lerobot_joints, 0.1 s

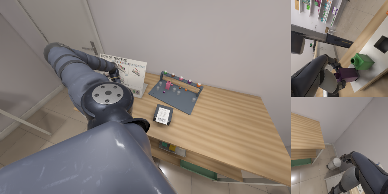R joints -51 82 99 121 95 -99 23, 352 -437 485, 0 0 -100, 100 0 0, 96, tips 15 -12 123, 21 106 124, 4 106 125, -13 107 122, -28 104 102. L joints 80 112 -122 83 -45 84 -6, 150 553 113, 38 -31 -87, 63 78 -1, 30, tips 15 -24 124, 23 -69 125, 7 -69 125, -10 -42 56, -22 -42 51. Torso joints 818. Base. Head 63 51. Camera 85 68 684, 29 56 -77, 89 -46 0
{"right_j1.pos": -51.4, "right_j2.pos": 82.1, "right_j3.pos": 99.2, "right_j4.pos": 120.7, "right_j5.pos": 95.4, "right_j6.pos": -99.3, "right_j7.pos": 23.3, "right_grip.pos": 100, "right_thumb_x.pos": 14.9, "right_thumb_y.pos": -12.0, "right_thumb_z.pos": 123.1, "right_index_x.pos": 21.1, "right_index_y.pos": 105.7, "right_index_z.pos": 124.2, "right_middle_x.pos": 3.9, "right_middle_y.pos": 106.3, "right_middle_z.pos": 125.3, "right_ring_x.pos": -12.6, "right_ring_y.pos": 106.7, "right_ring_z.pos": 121.6, "right_little_x.pos": -28.2, "right_little_y.pos": 104.4, "right_little_z.pos": 102.2, "left_j1.pos": 79.5, "left_j2.pos": 111.8, "left_j3.pos": -121.5, "left_j4.pos": 83.4, "left_j5.pos": -45.4, "left_j6.pos": 84.4, "left_j7.pos": -6.4, "left_grip.pos": 31, "left_thumb_x.pos": 15.3, "left_thumb_y.pos": -24.4, "left_thumb_z.pos": 123.9, "left_index_x.pos": 23.2, "left_index_y.pos": -69.3, "left_index_z.pos": 125.5, "left_middle_x.pos": 6.9, "left_middle_y.pos": -69.4, "left_middle_z.pos": 125.1, "left_ring_x.pos": -9.7, "left_ring_y.pos": -42.4, "left_ring_z.pos": 55.9, "left_little_x.pos": -21.7, "left_little_y.pos": -41.6, "left_little_z.pos": 50.9, "t1.pos": 818.4, "forward.pos": 0.0, "left.pos": 0.0, "turn_left.pos": 0.0, "pan.pos": 62.7, "tilt.pos": 50.7}

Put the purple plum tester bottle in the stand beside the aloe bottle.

{"right_j1.pos": -51.4, "right_j2.pos": 82.1, "right_j3.pos": 99.2, "right_j4.pos": 120.7, "right_j5.pos": 95.4, "right_j6.pos": -99.3, "right_j7.pos": 23.3, "right_grip.pos": 100, "right_thumb_x.pos": 14.9, "right_thumb_y.pos": -12.0, "right_thumb_z.pos": 123.1, "right_index_x.pos": 21.1, "right_index_y.pos": 105.6, "right_index_z.pos": 124.3, "right_middle_x.pos": 3.9, "right_middle_y.pos": 106.3, "right_middle_z.pos": 125.3, "right_ring_x.pos": -12.6, "right_ring_y.pos": 106.7, "right_ring_z.pos": 121.6, "right_little_x.pos": -28.2, "right_little_y.pos": 104.3, "right_little_z.pos": 102.2, "left_j1.pos": 80.0, "left_j2.pos": 110.9, "left_j3.pos": -123.8, "left_j4.pos": 82.4, "left_j5.pos": -44.0, "left_j6.pos": 83.4, "left_j7.pos": -7.8, "left_grip.pos": 16, "left_thumb_x.pos": 17.9, "left_thumb_y.pos": -54.0, "left_thumb_z.pos": 113.4, "left_index_x.pos": 21.4, "left_index_y.pos": -53.3, "left_index_z.pos": 121.2, "left_middle_x.pos": 6.1, "left_middle_y.pos": -54.3, "left_middle_z.pos": 119.8, "left_ring_x.pos": -9.9, "left_ring_y.pos": -42.3, "left_ring_z.pos": 56.0, "left_little_x.pos": -21.2, "left_little_y.pos": -41.0, "left_little_z.pos": 51.7, "t1.pos": 818.4, "forward.pos": 0.1, "left.pos": 0.0, "turn_left.pos": 0.0, "pan.pos": 62.5, "tilt.pos": 50.7}
